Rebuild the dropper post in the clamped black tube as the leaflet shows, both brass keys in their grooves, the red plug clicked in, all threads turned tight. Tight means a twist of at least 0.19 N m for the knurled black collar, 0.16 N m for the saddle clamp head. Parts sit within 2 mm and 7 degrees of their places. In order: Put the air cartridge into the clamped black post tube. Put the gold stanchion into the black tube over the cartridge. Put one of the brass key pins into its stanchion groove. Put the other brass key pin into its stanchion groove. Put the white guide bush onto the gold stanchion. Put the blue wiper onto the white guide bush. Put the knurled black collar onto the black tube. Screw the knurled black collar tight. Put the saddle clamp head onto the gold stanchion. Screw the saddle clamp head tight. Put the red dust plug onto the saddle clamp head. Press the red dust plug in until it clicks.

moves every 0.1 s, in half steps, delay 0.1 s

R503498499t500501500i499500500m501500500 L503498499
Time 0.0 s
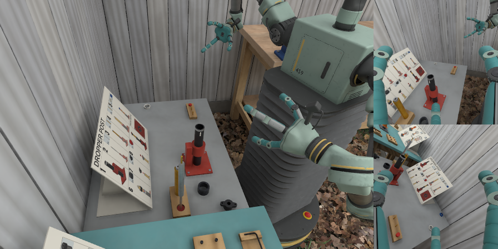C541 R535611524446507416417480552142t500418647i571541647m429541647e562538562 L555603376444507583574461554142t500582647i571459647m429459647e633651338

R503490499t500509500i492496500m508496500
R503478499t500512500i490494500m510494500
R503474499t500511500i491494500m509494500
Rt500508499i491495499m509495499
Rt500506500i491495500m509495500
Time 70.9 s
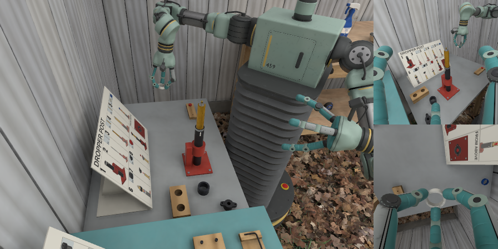C541 R478636469488599493414493550028t500477646i519511646m480511646e477586543 L573603370411507545539461583142t500582647i571459647m429459647e661651374

R586406380502500497500
R588418374504500493500
R591426369507500490500
R594436365506500487500
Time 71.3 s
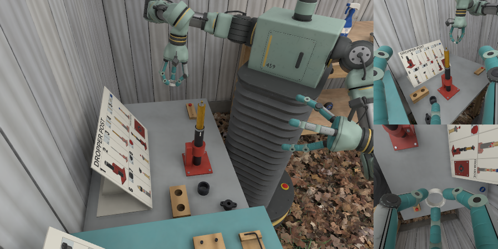C541 R491621450488599494414493550028t500477646i519511646m480511646e469576516 L573603370411507545539461583142t500582647i571459647m429459647e661651374

R595442364506500487500
R592448367506500487500
R588452374505500489500
R573466395504500491500
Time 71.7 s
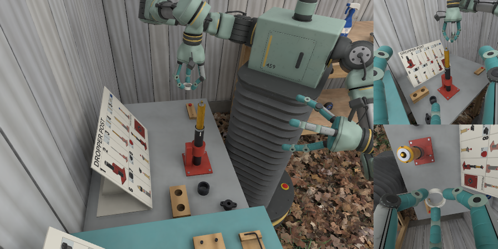C541 R505611428495600498414496550028t500477646i519511646m480511646e470568487 L574603370411507545539461583142t500582647i571459647m429459647e661651374

R552490427503500492500
R531508458
hold
hold
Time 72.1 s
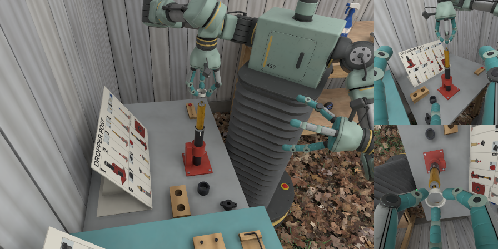C541 R515608414499600501414499550028t500477646i519511646m480511646e475565469 L574603369411507545539461583142t500582647i571459647m429459647e661651374

R502500501498500499500
hold
hold
hold
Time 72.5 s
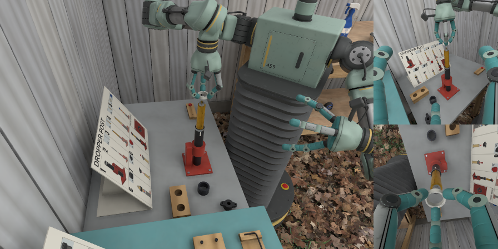C541 R516609413500600500414500550028t500477646i519511646m480511646e476566468 L574603370411507545539461583142t500582647i571459647m429459647e661651374

hold
R499498504i485491493m516491492
hold
R499498504
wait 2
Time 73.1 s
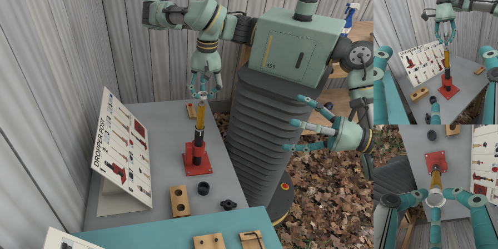C541 R516609413500600500414500550029t500477646i519511646m481511646e475566469 L574603370411507545539461583142t500582647i571459647m429459647e661651374

R499512504
R499528504
R497540505
R498542503
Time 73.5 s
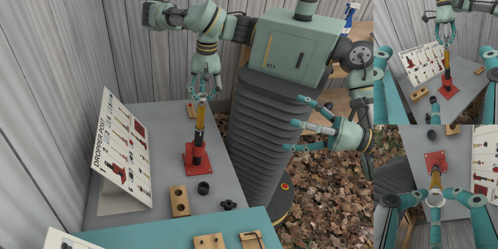C541 R515612414500600500414500550029t500477646i519511646m481511646e475567469 L574603370411507545539461583142t500582647i571459647m429459647e661651374

R499536504
R501528503
R501522503
R501518503
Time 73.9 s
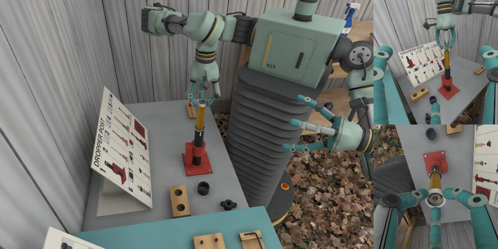C541 R515618414500600500414500550029t500477646i519510646m481511646e474571469 L574603370411507545539461583142t500582647i571459647m429459647e661651374

hold
hold
hold
hold
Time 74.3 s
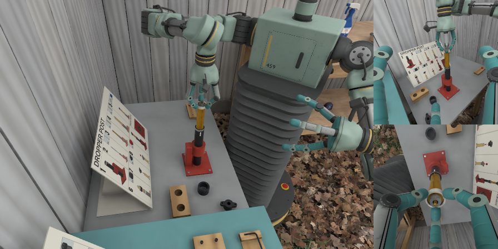C541 R515620414500600500414500550029t500477646i519510646m481511646e474573469 L574603370411507545539461583142t500582647i571459647m429459647e661651374

R501512503
R501526503
R501550503
R501566503
R501578503
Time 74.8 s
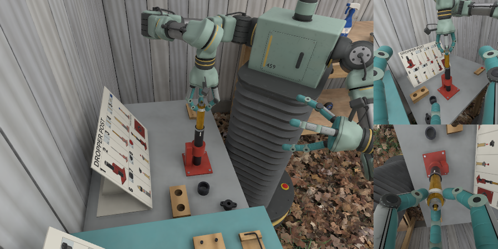C541 R515623414500600500414500550029t500477646i520510646m481511646e473575469 L574603370411507545539461583142t500582647i571459647m429459647e661651374

R501578503
R501568503
R501554503
R501532503
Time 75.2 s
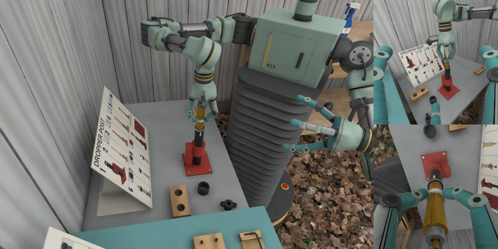C541 R515636414500600500414500550029t500477646i520510646m481511646e472583469 L574603370411507545539461583142t500582647i571459647m429459647e661651374

hold
hold
hold
Rt500510496i487494495m511493495
Rt500503499i496498499m504497499
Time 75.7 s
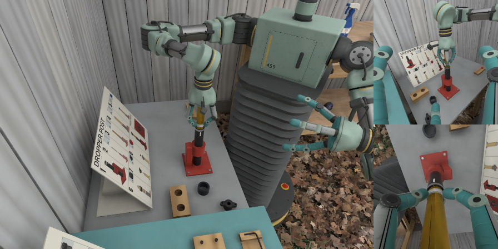C541 R515640414500600500414500550029t500477646i520510646m481511646e472586469 L574603370411507545539461583142t500582647i571459647m429459647e661651374

Rt500499500i501500500m499500500
Rt500498500i502501500m498501500
Rt500497500i502501500m497502500
Rt500496500i503502500m497502500
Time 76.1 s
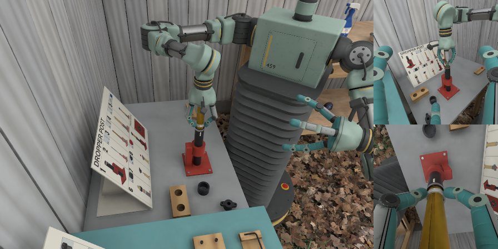C541 R515640414500600500414500550033t500475647i522511647m479512647e472586469 L574603370411507545539461583142t500582647i571459647m429459647e661651374

Rt500492500i507505500m494504500
Rt500494500m494503500
hold
hold
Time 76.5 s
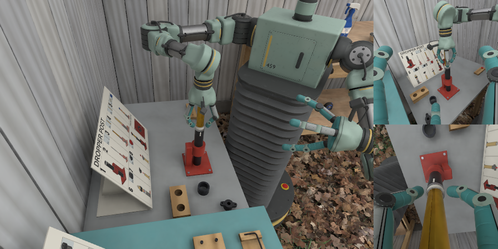C541 R515640414500600500414500550046t500468647i527515647m474515647e472586469 L574603370411507545539461583142t500582647i571459647m429459647e661651374

R502496501
R502480501
R502458501
R501422503
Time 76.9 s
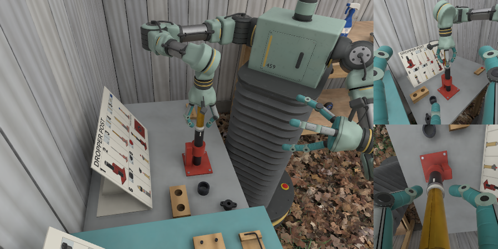C541 R515639414500600500414500550050t500467647i529516647m472516647e472585469 L574603370411507545539461583142t500582647i571459647m429459647e661651374

R501392503e507440497
R501368503
R498360506499502502500
R482376524498518503500
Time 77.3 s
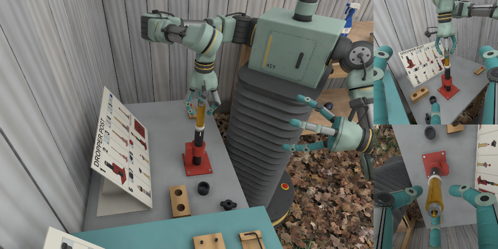C541 R515626414500600500414500550050t500467647i529516647m472516647e473577469 L574603370411507545539461583142t500582647i571459647m429459647e661651374

R460404548498540506500
R429450580496568509500
R405490605494588513500
R389518621490600515500
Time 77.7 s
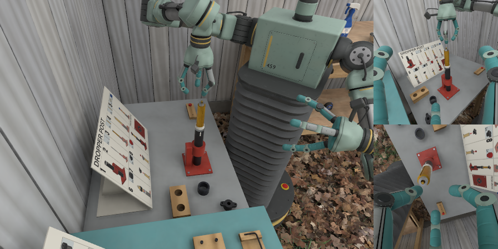C541 R508609421496600499427498568050t500467647i529516647m472516647e473566476 L574603369411507545539461583142t500582647i571459647m429459647e661651374

R385528627487606515500
R384532629484608516500
R385532627483608515500
R385532627481608514500
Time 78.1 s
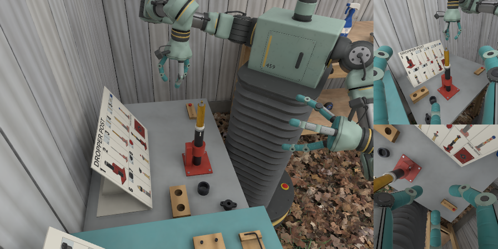C541 R492612438488599496469500595050t500467647i529516647m472516647e468571501 L574603370411507545539461583142t500582647i571459647m429459647e661651374

R386532626478606514500
R385536623477606513500
R386542618474606514500
R386552608472606510500
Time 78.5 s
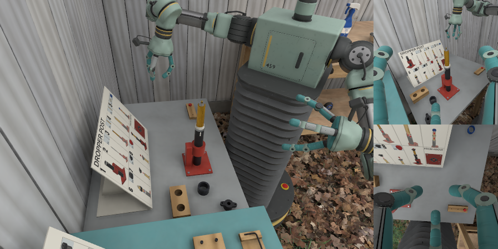C541 R473618458478598495527511596050t500467647i529516647m472516647e471579527 L574603370411507545539461583142t500582647i571459647m429459647e661651374

R388560598470606509500
R391572583469602506500
R396582572471600504500
R400590558469596503500
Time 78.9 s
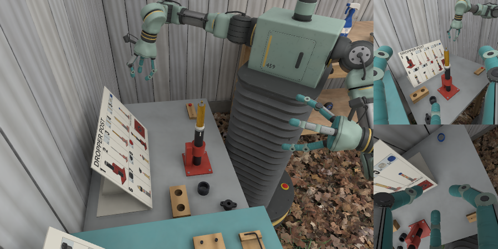C541 R452629475471595494578528556050t500467647i529516647m472516647e478586546 L574603370411507545539461583142t500582647i571459647m429459647e661651374

R406596545470594501500
R412602534471590500500
R416604525472586498500
R420606518472582498500
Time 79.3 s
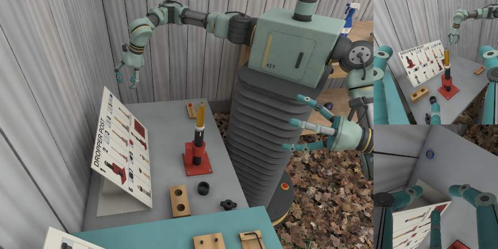C541 R438643482468595495594533512050t500467647i529516647m471516647e482588551 L573603370411507545539461583142t500582647i571459647m429459647e661651374

R421606514472582498500
R423606513473580496500
R423606513475580498500
R426600513475576498500
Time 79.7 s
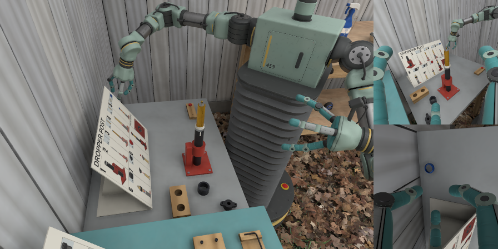C541 R423662486468595496587528459050t500467647i529516647m471516647e479590547 L573603370411507545539461583142t500582647i571459647m429459647e661651374

R434592511478570500500
R448572509481556499500
R462552506487540501500
R478528504492524502500
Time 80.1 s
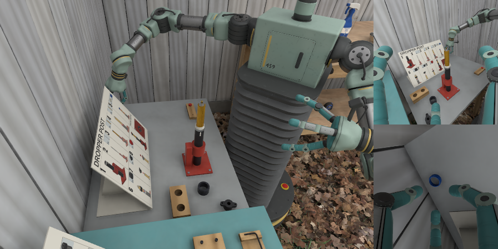C541 R413677487468595497566520428050t500467647i529516647m472516647e475593539 L573603370411507545539461583142t500582647i571459647m429459647e661651374

hold
hold
hold
hold
hold
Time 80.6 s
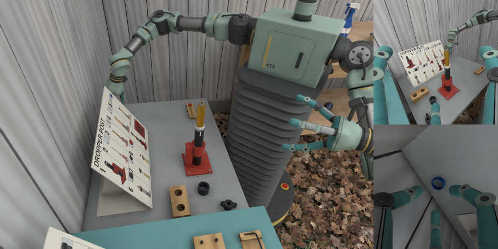C541 R410680488467594497560519423050t500467647i529516647m472516647e474595536 L573603370411507545539461583142t500582647i571459647m429459647e661651374

hold
R506494499
hold
R504494498
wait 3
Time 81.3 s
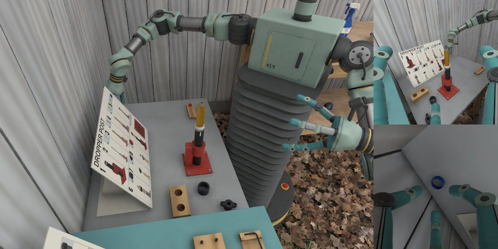C541 R411679487467594497560519423050t500467647i529516647m472516647e474595537 L573603370411507545539461583142t500582647i571459647m429459647e661651374

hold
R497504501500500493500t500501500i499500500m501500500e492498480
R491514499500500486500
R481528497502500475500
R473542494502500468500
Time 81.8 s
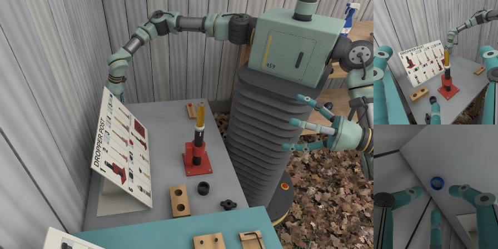C541 R410681487471596497561516423048t500468647i528516647m472516647e473594535 L574603370411507545539461583142t500582647i571459647m429459647e661651374

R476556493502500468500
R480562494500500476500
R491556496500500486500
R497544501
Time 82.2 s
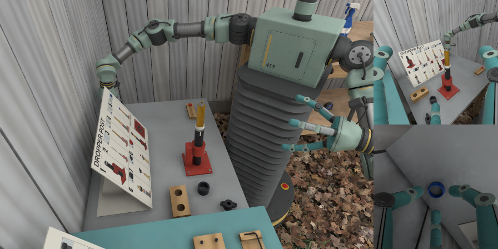C541 R406690486488599498563507423048t500468647i528516647m472516647e470600520 L573603370411507545539461583142t500582647i571459647m429459647e661651374

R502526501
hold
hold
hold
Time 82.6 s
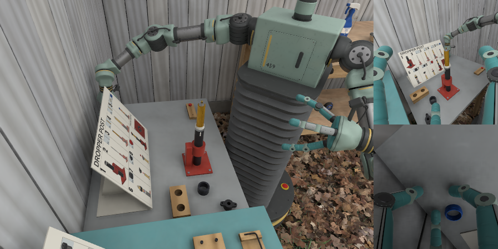C541 R406695486489599498563505423048t500468647i528516647m472516647e469605515 L574603370411507545539461583142t500582647i571459647m429459647e661651374

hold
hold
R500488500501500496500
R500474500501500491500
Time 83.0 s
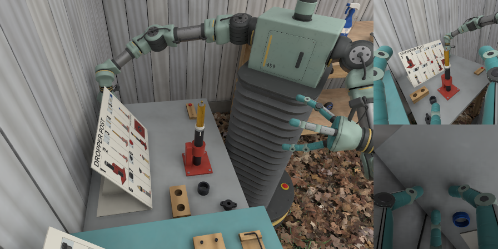C541 R406695486490599498563505423048t500468647i528516647m472516647e469605515 L574603370411507545539461583142t500582647i571459647m429459647e661651374

R507452500502500497500
R516434501500500507500
R527430506499500523500
R532434507497500537500
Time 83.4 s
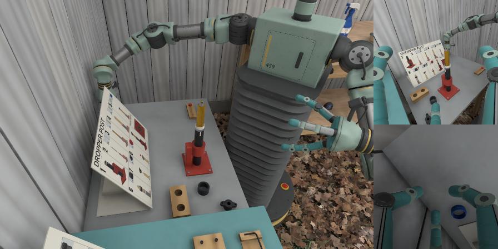C541 R406689486490600499563506423048t500468647i528516647m472516647e469602516 L573603370411507545539461583142t500582647i571459647m429459647e661651374

R533448505498498539500
R529460500495498535500
R519472496496498524500
hold
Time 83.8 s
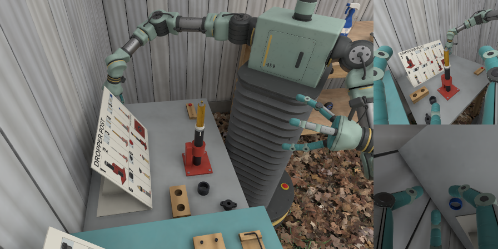C541 R410681487471596498562517423048t500468647i528516647m472516647e473594533 L574603370411507545539461583142t500582647i571459647m429459647e661651374

hold
hold
hold
R505502486497502493500
R506510470496502485500
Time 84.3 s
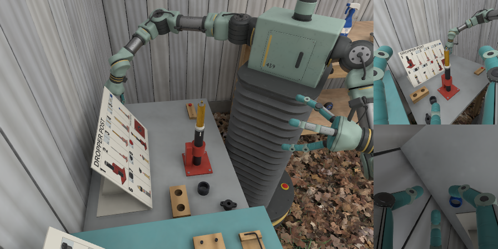C541 R411680487467594497561518423048t500468647i528516647m472516647e474594536 L573603370411507545539461583142t500582647i571459647m429459647e661651374

R508524442494504469500
R508536424492504458500
R508550414490506454500
R509558419490506457500
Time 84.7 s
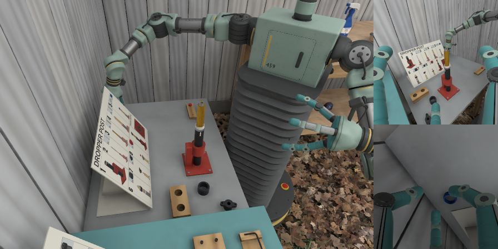C541 R412682482476597495561511422048t500468647i528516647m472516647e471596527 L574603370411507545539461583142t500582647i571459647m429459647e661651374

R508560442493504471500
R509554470
R507536490
hold
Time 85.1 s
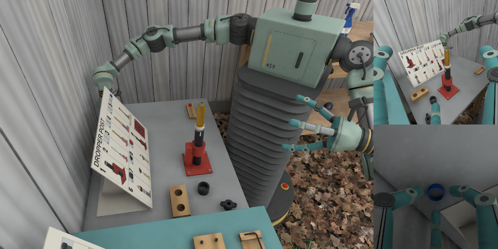C541 R413692469498600491560494420048t500468647i528516647m472516647e468604509 L573603370411507545539461583142t500582647i571459647m429459647e661651374

hold
hold
hold
R502498501t500504500i495497500m504498500
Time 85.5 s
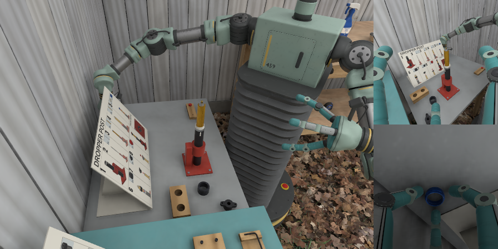C541 R413695469499600491560493420048t500468647i528516647m472516647e469606508 L574603370411507545539461583142t500582647i571459647m429459647e661651374

Rt500505500m504497500
R501498503t500505500i495497500m504497500
Rt500505500i495497499m504497500
Rt500505500i495497500m505498500
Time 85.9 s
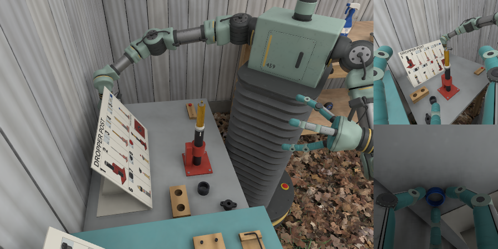C541 R413695469499600491560493420039t500472647i524514647m476514647e469606507 L573603370411507545539461583142t500582647i571459647m429459647e661651374

Rt500505500i495497500m505498500
Rt500505500i495497500m505498500
Rt500501500i498499499m502499499
Rt500504498i494496497m506496497
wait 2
Rm505497498
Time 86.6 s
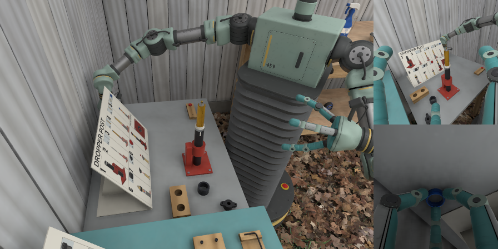C541 R413695469499600491560493420029t500477646i519511647m480511646e469606507 L573603370411507545539461583142t500582647i571459647m429459647e661651374

R504490501
R504474501
R510450507
R521424519501498506500
R537402537503496509500
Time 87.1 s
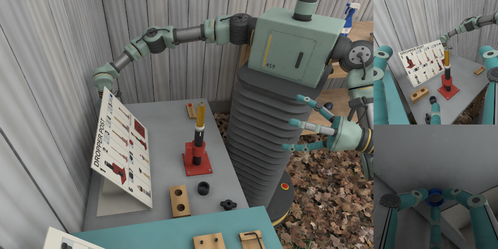C541 R413693469499600491560493420028t500477646i518510646m480511646e469604509 L573603370411507545539461583142t500582647i571459647m429459647e661651374

R557384555504492515500
R569372569506492516500
R576366573507490519500
R579364575507490519500
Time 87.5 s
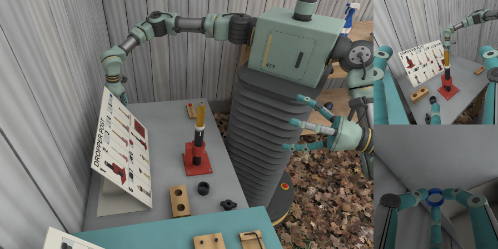C541 R420677476492599493562499422028t500477646i518510646m480511646e471593528 L573603370411507546539461583142t500582647i571459647m429459647e661651374

R579364575508490520500
R582362572509490518500
R584362564509490518500e559502588
R593362548509488516500e549504567
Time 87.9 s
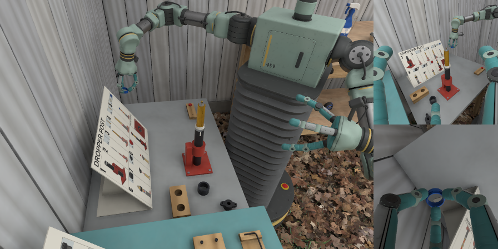C541 R432655488482598496566509425028t500477646i518510646m480511646e481589550 L574603370411507545539461583142t500582647i571459647m429459647e661651374

R602364528508488513500e535506545
R611370500507486507500
R618382469506486502500
R621400439505486496500
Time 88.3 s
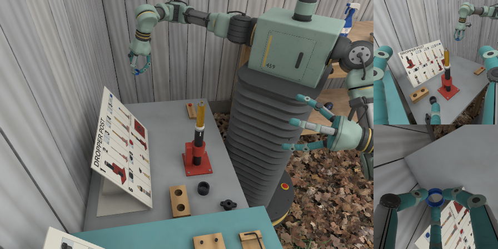C541 R448632494473596498570518431028t500477646i518510646m480511646e488590560 L574603370411507545539461583142t500582647i571459647m429459647e661651374

R620418412506486492500
R616436390503486488500
R610452377501486484500
R607460367500486483500e430462354
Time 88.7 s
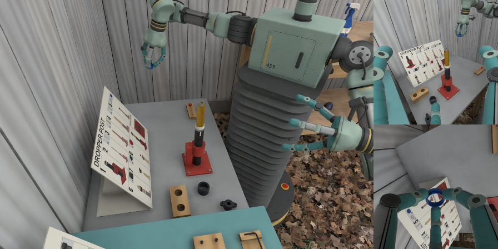C541 R464620483475597499574518436028t500477646i518510646m480511646e481586550 L573603370411507545539461583142t500582647i571459647m429459647e661651374

R605466363500486483500e438458345
R603468362498488484500i496498498m504496498e448462337
R602470364497488483500e461472329
R602470364497488483500
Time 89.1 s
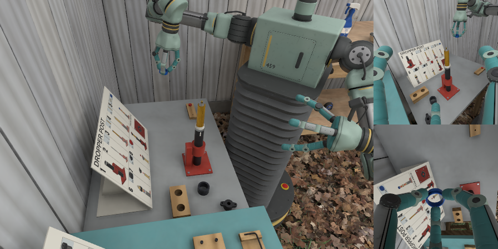C541 R483614459484599497580511442028t500477646i518510646m480511646e471580527 L573603370411507545539461583142t500582647i571459647m429459647e661651374

R602470364495488482500
R600472363497488483500
R600472363495488482500
R599472369496488485500
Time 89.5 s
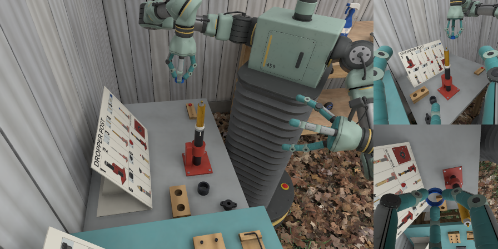C541 R498610437494600495585503447027t500478646i518510646m480510646e467577499 L574603370411507545539461583142t500582647i571459647m429459647e661651374

R593474377495490487500
R577484400495492489500
R554504430497494491500
R531516461t500504499m505498498
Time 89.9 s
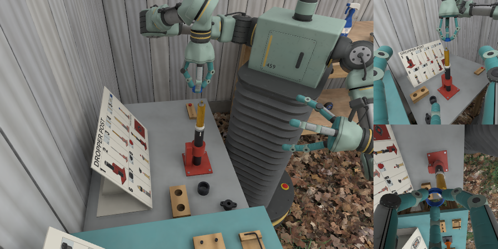C541 R513607418501600493587496451027t500478646i517510646m480510646e471575474 L574603369411507545539461583142t500582647i571459647m429459647e661651374

hold
hold
hold
hold
